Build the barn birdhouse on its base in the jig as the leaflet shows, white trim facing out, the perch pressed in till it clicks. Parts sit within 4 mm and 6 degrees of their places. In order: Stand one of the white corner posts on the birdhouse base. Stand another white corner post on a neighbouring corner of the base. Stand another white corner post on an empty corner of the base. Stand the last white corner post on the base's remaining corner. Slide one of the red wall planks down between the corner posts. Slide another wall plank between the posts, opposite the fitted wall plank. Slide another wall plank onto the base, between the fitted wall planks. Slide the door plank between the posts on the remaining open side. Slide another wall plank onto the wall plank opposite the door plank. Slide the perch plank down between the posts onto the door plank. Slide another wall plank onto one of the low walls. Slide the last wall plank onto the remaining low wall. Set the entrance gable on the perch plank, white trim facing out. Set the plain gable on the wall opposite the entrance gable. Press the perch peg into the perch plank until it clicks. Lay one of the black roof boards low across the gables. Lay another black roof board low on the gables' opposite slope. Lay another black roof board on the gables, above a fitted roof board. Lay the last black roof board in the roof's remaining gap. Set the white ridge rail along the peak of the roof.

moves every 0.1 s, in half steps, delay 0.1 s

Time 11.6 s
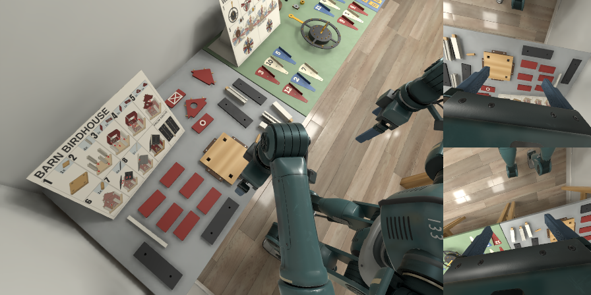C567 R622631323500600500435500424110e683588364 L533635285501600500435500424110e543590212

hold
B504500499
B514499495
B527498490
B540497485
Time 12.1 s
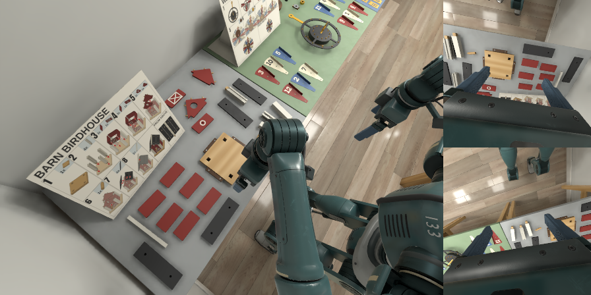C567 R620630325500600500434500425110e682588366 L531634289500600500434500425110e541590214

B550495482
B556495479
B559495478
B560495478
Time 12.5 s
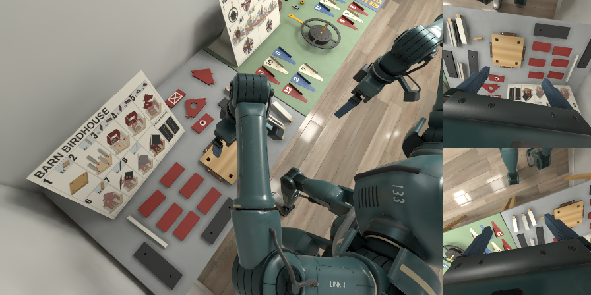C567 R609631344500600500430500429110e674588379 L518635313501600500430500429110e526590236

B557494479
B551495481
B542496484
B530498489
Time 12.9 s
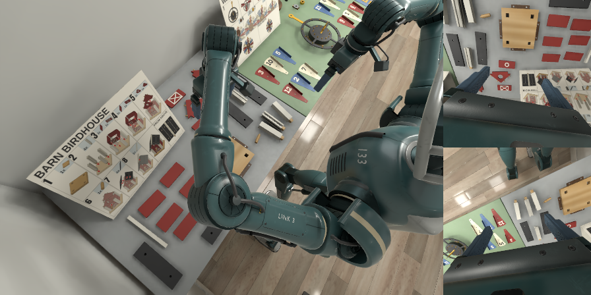C567 R599631366500600499425500433110e665588397 L506635340501600499426500433110e508590263

B517499494
hold
hold
hold
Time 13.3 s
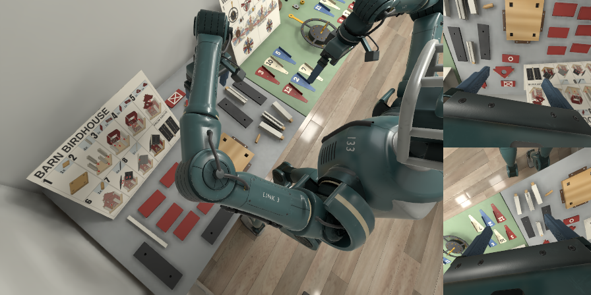C567 R596631371500600499424500435110e663588403 L503635347501600499425500434110e502590273

hold
hold
hold
hold
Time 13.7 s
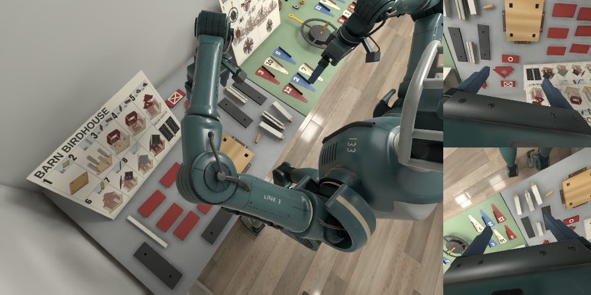C567 R596631371500600499424500435110e663588402 L503635346501600500425500434110e503590273

L520518504495498493460
L539540509490496487460
L557558515486492480460
L570568517483490476460
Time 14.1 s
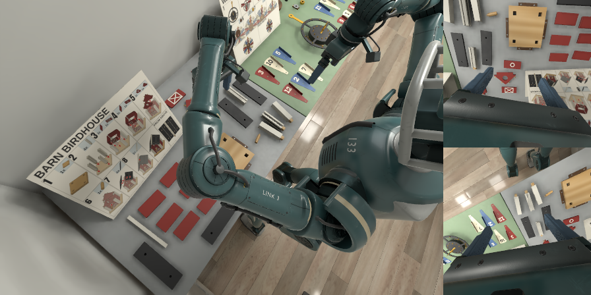C567 R596631371500600500424500435110e663588402 L509640348507600495426502433091e502591275

L574570517481492473460
L574570517481492473460e506534551
L572570517479490475500
L572570517479492475500
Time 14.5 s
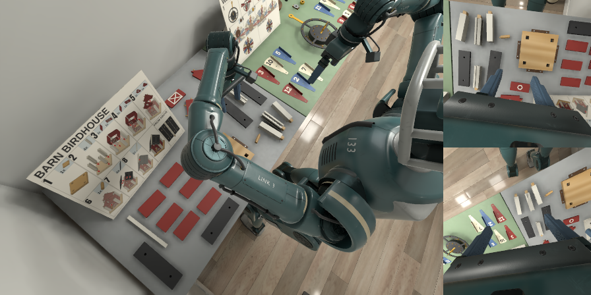C567 R596631371500600500424500435110e663588402 L525656352527594482432505427055e503599286

L572570517481492475500
L574568517479492475500
L574568517479492477500
L572568519479492477500
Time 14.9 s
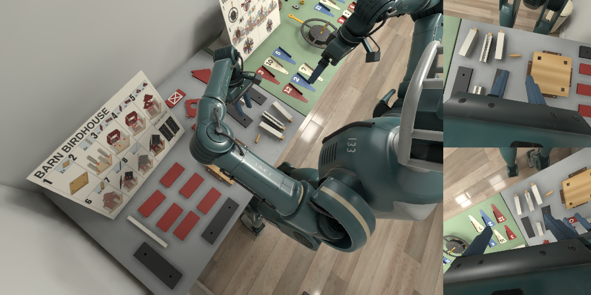C567 R596631371500600500424500435110e663588402 L542671356546583469438505422038e506610298

L572568519479492477500e533564555
L570566517479494477500e540562551
L559556515482494482500
L545544512486494486500
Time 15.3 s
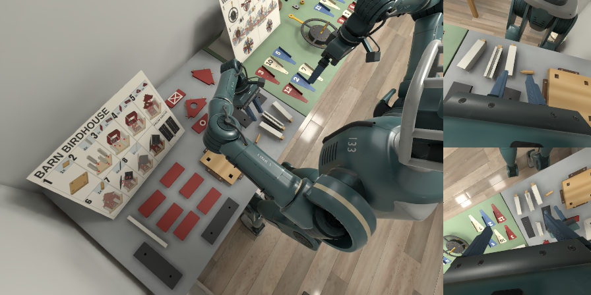C567 R596631371500600500424500435110e663588403 L557686360561568459442502418038e513625310

L529528508491496491500
L518514504495498493500
L508506501
L502502500
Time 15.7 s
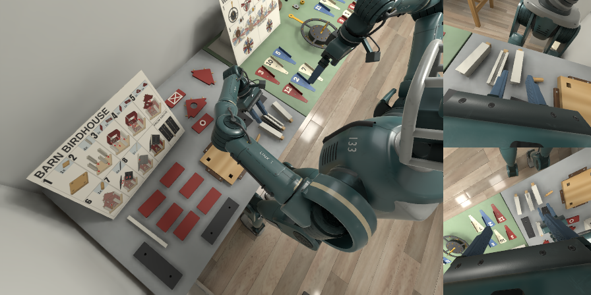C567 R596631371500600500424500435110e663588403 L563691361566561456445500417038e518633315

hold
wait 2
L505512495
L509526489
L514538488
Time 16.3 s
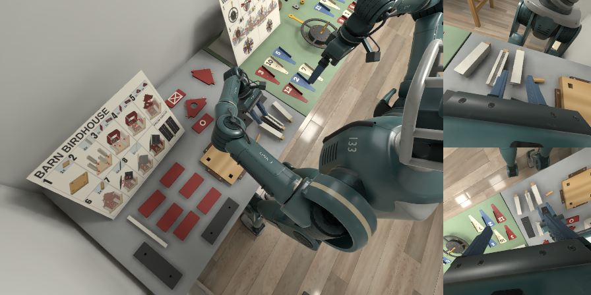C567 R596631371500600500424500435110e663588403 L564693360566561456445500417038e518634315

L516540486
L515534490
L511526493502500502500
L507518495
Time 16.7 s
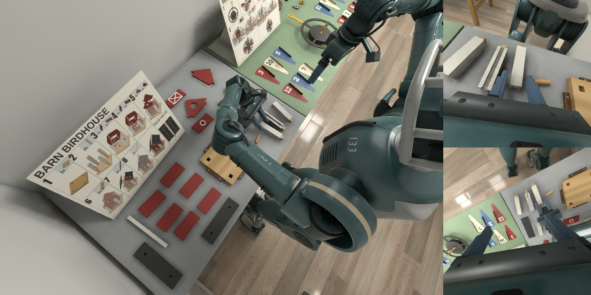C567 R596631371500600500424500435110e663588403 L567701358566561456444500417038e519638314

L505514495500500500500
L502510498
L502506500
hold
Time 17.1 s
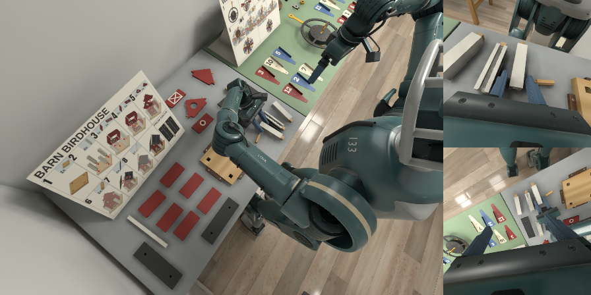C567 R596631371500600500424500435110e663588403 L568704357565562456444500417038e519640314

hold
L500500500500500500462
hold
hold
hold
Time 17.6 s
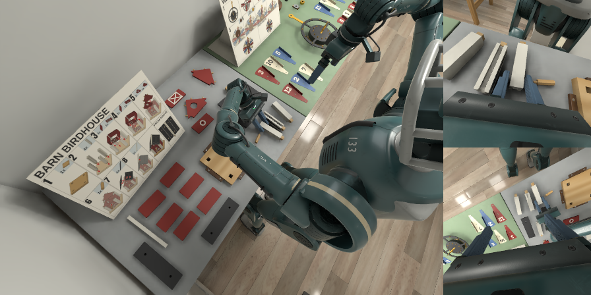C567 R596631371500600500424500435110e663588403 L568704357565562456444500417028e519640314

hold
hold
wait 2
R510506513 L500486500
R523512527 L500470500
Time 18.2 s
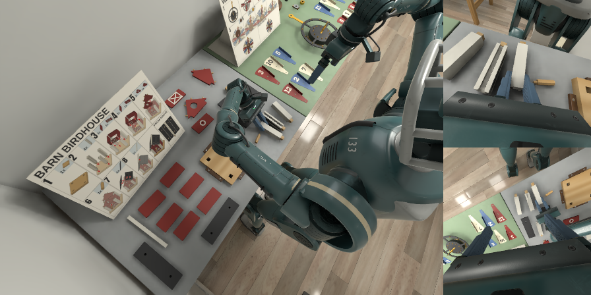C567 R596631371500600500424500435110e663588403 L568704357565562456444500417023e519640314

R528516532 L499450496498498504500e483462494
R524514531 L498438488495496507500e477450489
R515510522 L493438477490490515500e472442480
R509506511 L490444467485484522500
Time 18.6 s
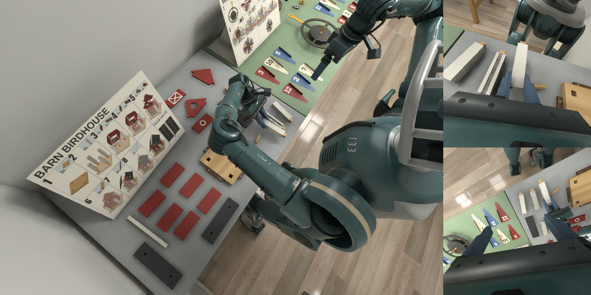C567 R601634377500600499424500435110e670593404 L568694356564563456446497416023e515632312

R505502505 L488454464484484528500
R502500502 L490462467484484528500
L490472470486484529500
L489480472486484529500
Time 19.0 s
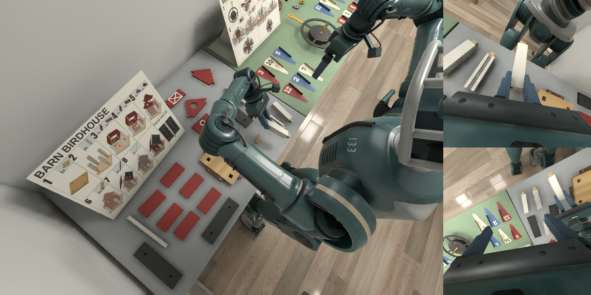C567 R603634379500600499424500435110e672594404 L566684349556570457459478411023e510619307

L489486474488484529500
L489492474488484531500
L489494476490484531500
L489496478490484531500e510456497
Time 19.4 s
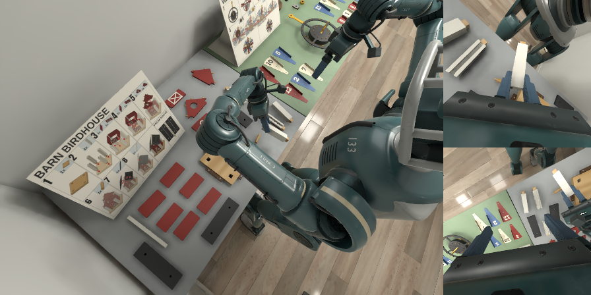C567 R603634379500600499424500435110e671594404 L563680343545578456477462410023e510609304

L488496480490482531500e512456498
L488496480492482529500e514460500
L488496480494484530500
L487496478494484532500
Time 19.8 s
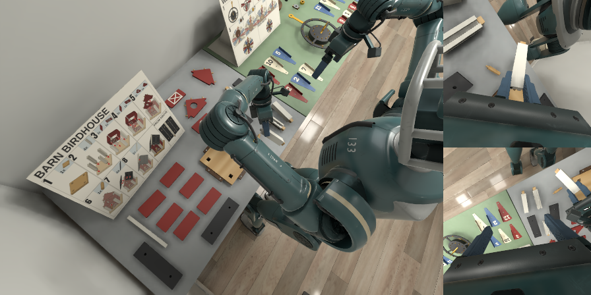C567 R603634379500600499424500435110e671594404 L561679338532584456499453412023e512600303

L489494478494482532500
L489492478494480530500
L489490478496480530500
L491490477496482530500
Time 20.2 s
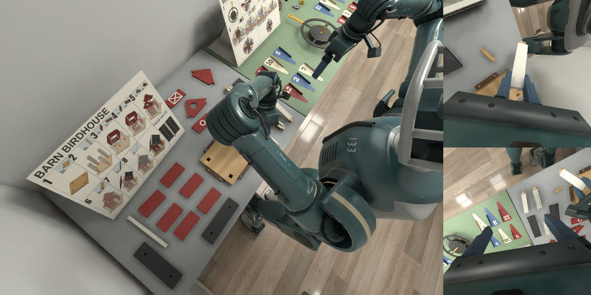C567 R603634379500600500424500435110e671594404 L558678333518588455523452415023e516592303

L495490473498482530500
L496490471498480530500
L498488469500480530500
L498488469500480530500e539454497
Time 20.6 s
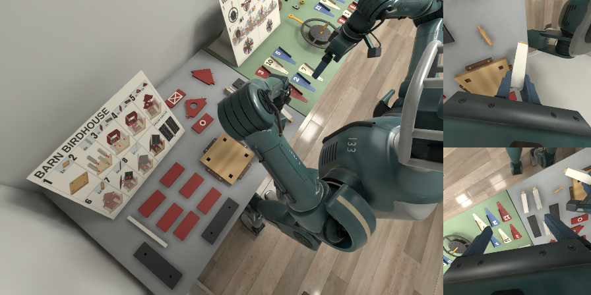C567 R603634379500600499424500435110e671594404 L557676328504589455546459421023e521583302

L497492473500482530500
L493494477500482530500
L488496482502484532500
L481500492502486532500
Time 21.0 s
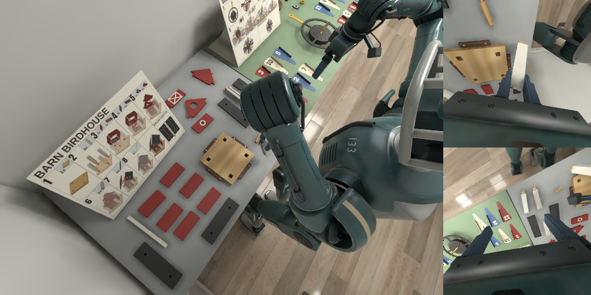C567 R603634379500600499424500435110e671594404 L556674322489589455565472429023e529574302

L474506501500488532500
L469508508498488532500
L468510514498490530500e527510530
L470510514499494524500e507520525
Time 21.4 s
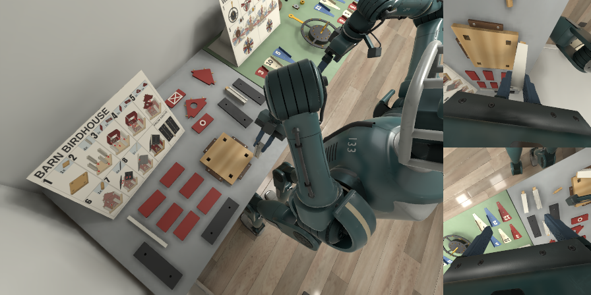C567 R603634379500600500424500435110e671594404 L551675321472584453577490437023e539572307

L478508511498498514500e494520515
L487504508499500508500e491516509
hold
hold
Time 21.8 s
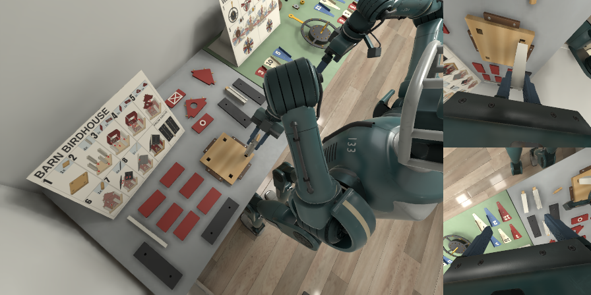C567 R602634379500600500424500435110e671594404 L546677324463579451579499439023e539576311

hold
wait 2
L500504498e492506501
L500508498500498500500e484512500
L500510498e482516502
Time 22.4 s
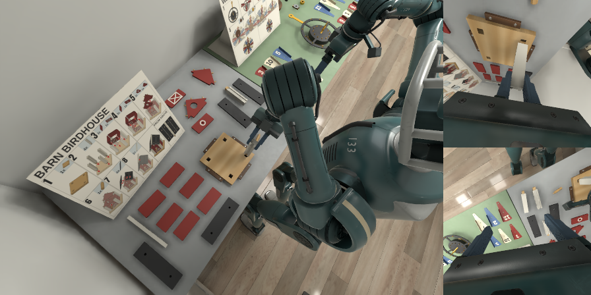C567 R603634379500600500424500435110e671594404 L546677324463579451579500439023e538576311

L498512498e484516502
L500510500e490512503
L500510500
L500510500
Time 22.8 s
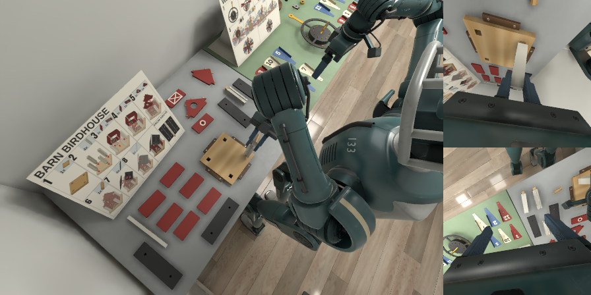C567 R603634379500600500424500435110e671594404 L546679323463579451580499440023e535580311

L500512500e487514504
L500512500e481518504
L500510500e484516502
Le490510501
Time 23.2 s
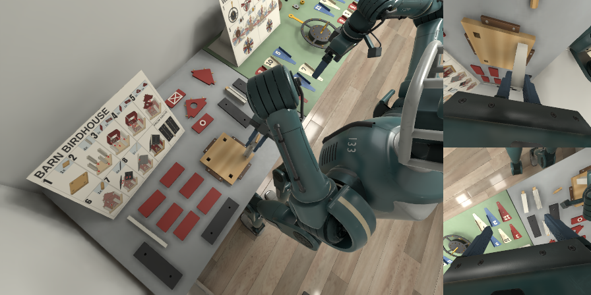C567 R603634379500600500424500435110e671594404 L545682323463579451580500440023e532583312

L500502500
hold
hold
L500502500502500500513
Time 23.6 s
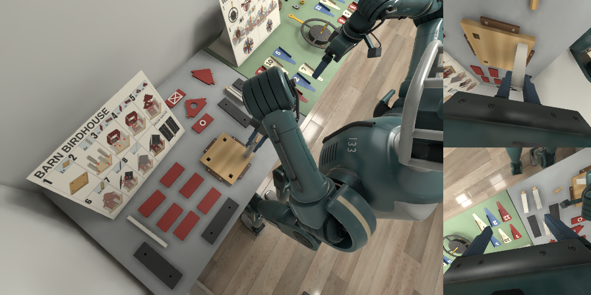C567 R603634379500600500424500435110e671594404 L546682323463579451580499440023e531584313

hold
hold
hold
L502494502
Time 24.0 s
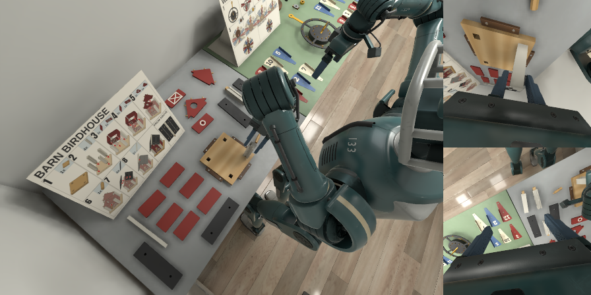C567 R603634379500600499424500435110e671594404 L546682323463579451580500439036e531584313

L505486509
L510478513
L514472518
L514470518
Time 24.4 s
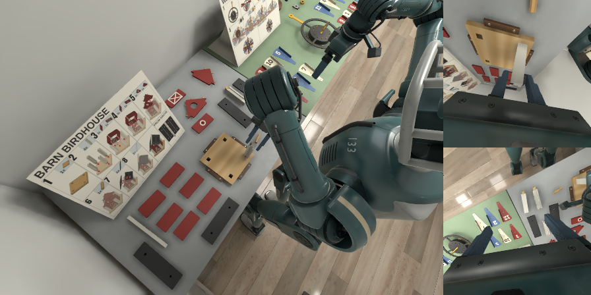C567 R603634379500600500424500435110e671594404 L547679325463579451580500439036e532583312

L512476516
L509482511
L505490507
L503494504
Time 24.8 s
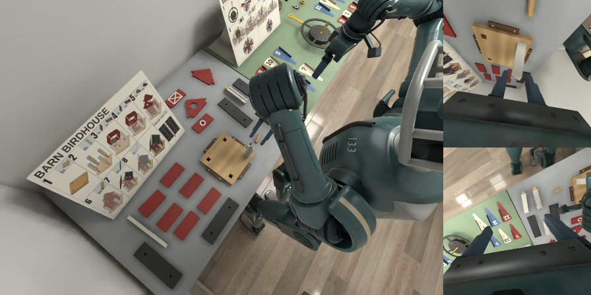C567 R603634379500600500424500435110e671594404 L549674329463579451580500439036e534581312

hold
L500500500
hold
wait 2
R494524503493498495460 L507484477
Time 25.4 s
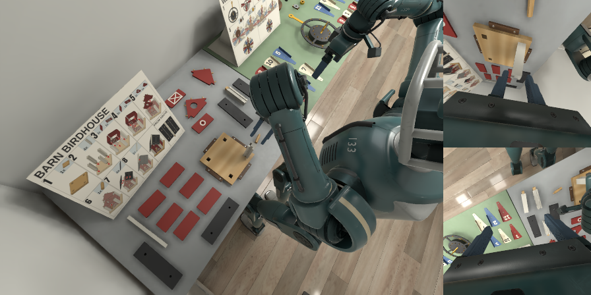C567 R603634379500600500424500435110e671594404 L550674329463579451580500439036e534581312

R487550504485498488460 L514470455
R476572501482496482460 L517464448
R468584498478494479460e442528515 L516466452e500466466
R462588495476492479460e436534514 L510476465e503474474
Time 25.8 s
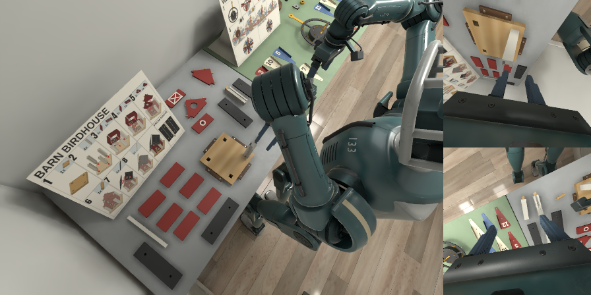C567 R599646379511599488426500433087e666598407 L553667320463579452579500439036e533576307

R460586495474490481460e430540511 L506486481
R458586495476490483465 L503494492
R458586497478492485500 L500498498
R454582496480492485500
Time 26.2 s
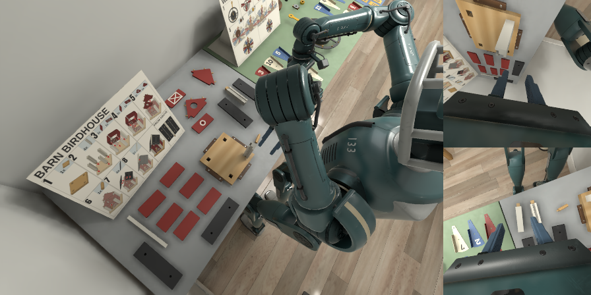C567 R590666378527592472431498428051e650607409 L554664316463579452580500439036e534572303

R448580494482492486500
R443576487486494484500 L500500500
R443570485490494483500
R449556486494496485500
